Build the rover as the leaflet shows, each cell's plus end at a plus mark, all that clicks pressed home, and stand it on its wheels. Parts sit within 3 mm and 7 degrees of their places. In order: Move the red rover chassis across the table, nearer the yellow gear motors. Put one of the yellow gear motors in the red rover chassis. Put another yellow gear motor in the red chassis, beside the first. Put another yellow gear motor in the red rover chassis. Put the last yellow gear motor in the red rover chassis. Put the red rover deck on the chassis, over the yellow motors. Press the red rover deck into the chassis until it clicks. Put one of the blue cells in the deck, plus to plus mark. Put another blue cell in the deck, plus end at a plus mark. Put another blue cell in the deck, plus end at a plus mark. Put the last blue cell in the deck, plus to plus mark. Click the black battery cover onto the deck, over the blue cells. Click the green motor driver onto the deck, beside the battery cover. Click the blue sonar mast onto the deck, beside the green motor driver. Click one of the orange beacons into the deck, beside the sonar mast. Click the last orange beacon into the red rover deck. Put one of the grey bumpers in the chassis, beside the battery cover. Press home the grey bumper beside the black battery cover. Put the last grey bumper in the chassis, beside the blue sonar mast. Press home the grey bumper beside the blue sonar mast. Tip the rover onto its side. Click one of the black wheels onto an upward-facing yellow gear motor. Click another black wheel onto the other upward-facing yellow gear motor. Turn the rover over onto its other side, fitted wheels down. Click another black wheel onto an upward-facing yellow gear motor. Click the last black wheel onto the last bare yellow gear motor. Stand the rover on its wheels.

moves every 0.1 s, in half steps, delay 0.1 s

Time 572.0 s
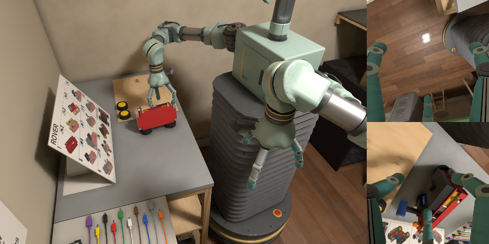C542 R465684490507598482534481408092t500446647i546527647m453527647e474634569 L543630355500600500459500591142t500582647i571459647m429459647e603598332

hold
R501498504
Rm500500499
hold
Rm501500500
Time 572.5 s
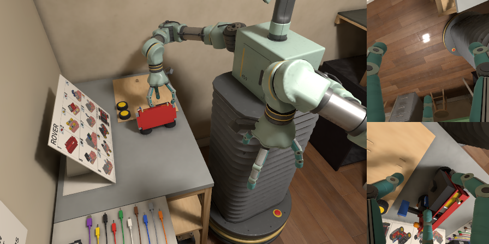C542 R465684491507598482534481408093t500446647i546527647m452527646e475634570 L543630355500600500459500591142t500582647i571459647m429459647e603598332

hold
R501498502
R501494502m501500500
R499476506
R497452507
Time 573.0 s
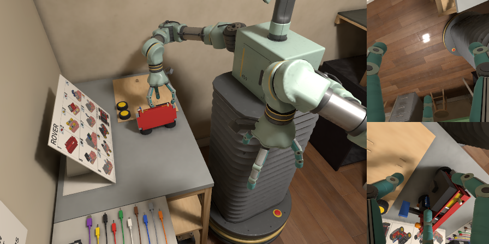C542 R465684491507598482534481408092t500446647i546527647m453527647e475634570 L543630355500600500459500591142t500582647i571459647m429459647e603598332

R497428507
R495414506500498500500t500504500i497498500m504498500
R472416505502488503500t500511500i490494500m510494500
R442428502505474507500t500511500m510494500
R405456501510458510500t500510499i487493498m513492498
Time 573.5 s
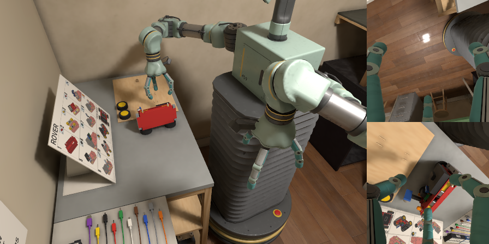C542 R461669492506598483539482410074t500455647i539522647m461523647e473627569 L543630356500600500459500591142t500582647i571459647m429459647e603598332

R380480500511446512500t500502500i498499500m502499500
R361498501512438514500t500511498i487493497m512493498
R355506503515434514500t500499500i503501501m498501501
R355516503515432514500
R363526504516434513500
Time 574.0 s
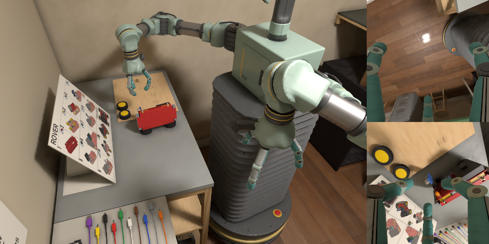C542 R437667492504600492569491428059t500461646i532518646m468518646e468620560 L543630355500600500459500591142t500582647i571459647m429459647e603598332

R392550503513448511500i503502500
R424576503509466509500
R458598503
R482608503
R495604503
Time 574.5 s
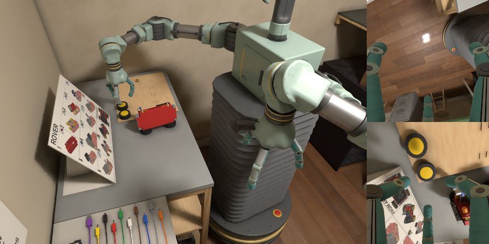C542 R419682493501600500587499450068t500458646i537521647m464521647e463623548 L543630355500600500459500591142t500582647i571459647m429459647e604598332

R501592502
R503564500
hold
hold
R501502502500500500500
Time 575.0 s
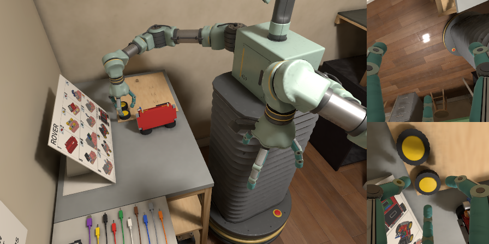C542 R419695493500600500587500450068t500458646i537521647m464521647e463630548 L543630355500600500459500591142t500582647i571459647m429459647e604598332

hold
R501498502
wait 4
R502496499
hold
hold
hold
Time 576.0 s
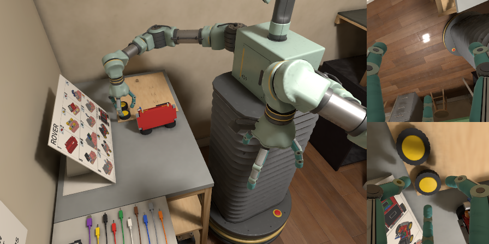C542 R419695493500600500587500450068t500458646i537521647m464521647e463630547 L543630355500600500459500591142t500582647i571459647m429459647e604598332

R502518503
R502536503
R503546505
R502542503
R502528503
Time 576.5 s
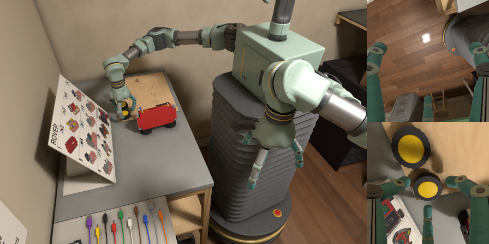C542 R419701493500600500587500450068t500458646i537521647m464521647e464634547 L543630355500600500459500591142t500582647i571459647m429459647e604598332

hold
hold
Rt500504500i496498500m504498500
Rt500512500i489494500m510494500
Rm510494500
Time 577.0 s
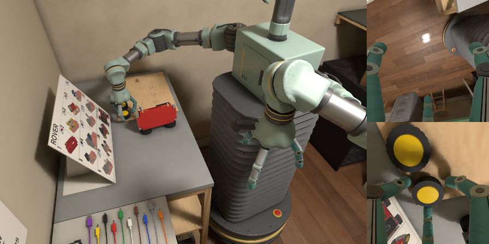C542 R419703493500600500587500450058t500463646i533519647m468518647e464635547 L543630355500600500459500591142t500582647i571459647m429459647e604598332

Rt500502500i497498499m503498499
Rt500506498i491495497m509495497
Rt500512495i484491493m517490493
Rt500515495i481489492m519489492
Ri482490493
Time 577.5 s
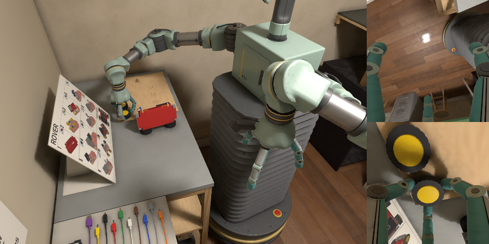C542 R419703493500600500587500450050t500467646i529516646m471516646e464635547 L543630355500600500459500591142t500582647i571459647m429459647e604598332

hold
Rm518490493
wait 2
R502478499
R502458499
R501432502
R501412502
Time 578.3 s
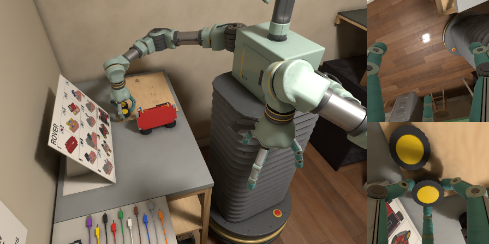C542 R419698493500600500587500450050t500467646i529516646m472516646e463632548 L543630355500600500459500591142t500582647i571459647m429459647e604598332

R501400502
R503394500
R506394498
R514396492
R534406476496490498500
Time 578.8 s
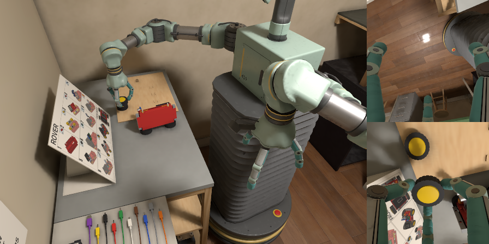C542 R419681493500600500587500450050t500467646i529516646m472516646e463624548 L543630355500600500459500591142t500582647i571459647m429459647e604598332

R558418457493478497500
R582438437488466496500
R602456423486460498500
R611472414483456497500
R611488414483454497500
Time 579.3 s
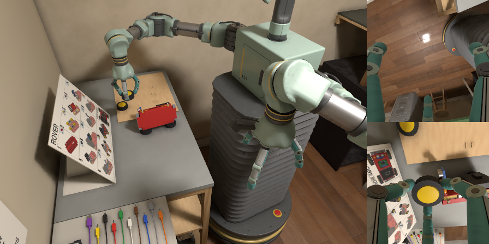C542 R434667480502600493595496469050t500467646i529516646m472516646e463617548 L543630355500600500459500591142t500582647i571459647m429459647e604598332

R587516433488466496500
R559538456492478499500
R532540480
R514524492497496500500
hold
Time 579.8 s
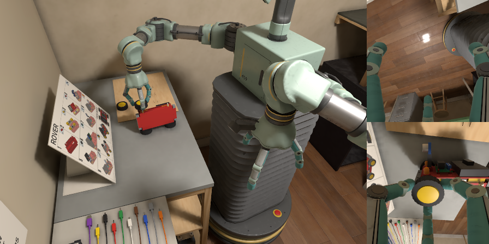C542 R446672470504599488599494485050t500467646i529516646m472516646e462622545 L543630355500600500459500591142t500582647i571459647m429459647e604598332

hold
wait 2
R502504499
R502508499
R502508499501500502500
R501506502
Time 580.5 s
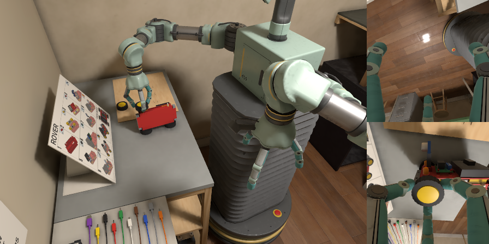C542 R446673470505599488599493485050t500467646i529516646m472516646e462622545 L543630355500600500459500591142t500582647i571459647m429459647e604598332

R503508500
R503514500
hold
hold
hold
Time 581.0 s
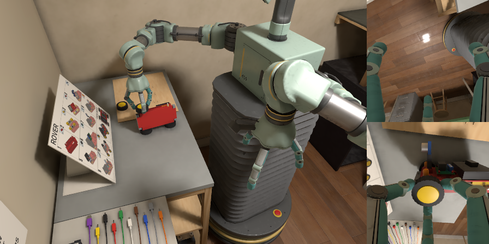C542 R446675470504599488599494485050t500467646i529516646m472516646e462624545 L543630355500600500459500591142t500582647i571459647m429459647e604598332

hold
hold
R504498495504500502500t500522491i473484487m528484486
R506498488511500505500t500530486i465479479m536479478
R509498481515500507500i464479478
R511496480517500507500
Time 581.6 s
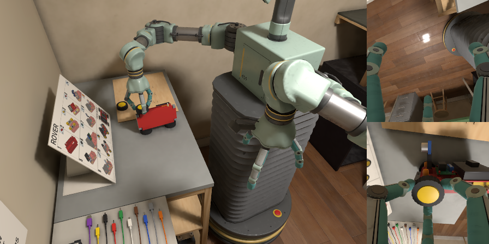C542 R447676469503600491599496485049t500468645i529516646m472516646e461623541 L543630356500600500459500591142t500582647i571459647m429459647e604598332

R511496480517500507500
R509496481517500507500m536479477
R508504487513500505500
R505512494
R503520500
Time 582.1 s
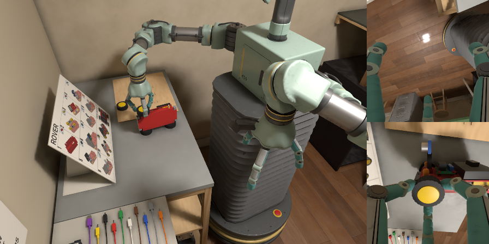C542 R448676465499600502599501485049t500468645i529516646m473516646e459620534 L543630355500600500459500591142t500582647i571459647m429459647e604598332

R501522502
R501522504
Rm535479479
R501520504
hold
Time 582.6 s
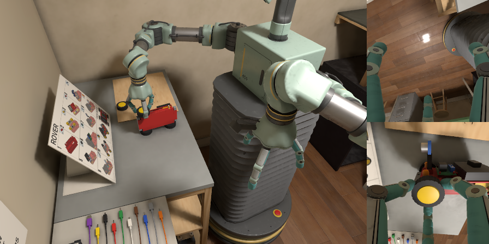C542 R448677465498600503599503485049t500468645i529516645m473516645e459620533 L543630355500600500459500591142t500582647i571459647m429459647e603598332

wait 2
R501506504
R502498506499500498500
R498492514492500496500
R495490523484500494500
R490488531477500492500
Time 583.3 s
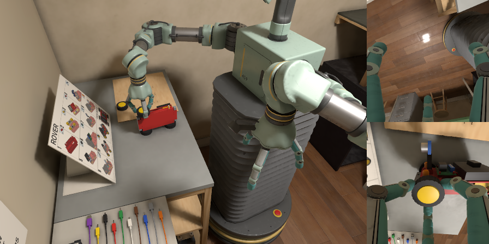C542 R448677465499600501599501484049t500468645i529516645m473516645e460621536 L543631355500600500459500591142t500582647i571459647m429459647e603598332

R490488534474500491500i463479478m536479478
R494488526480500492500
hold
hold
R501492502
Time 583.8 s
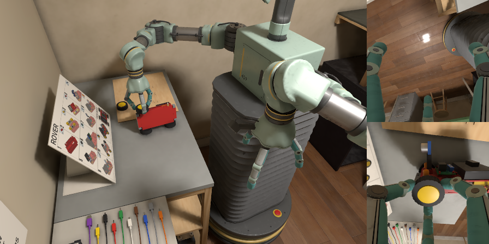C542 R446676470504599488599494485049t500468645i529516646m473516645e462624545 L543630356500600500459500591142t500582647i571459647m429459647e604598332

hold
hold
hold
R501500502t500532484i458477472m539476472
R502506499t500527488i465481480m533480480
Rt500509497i487493496m512492496
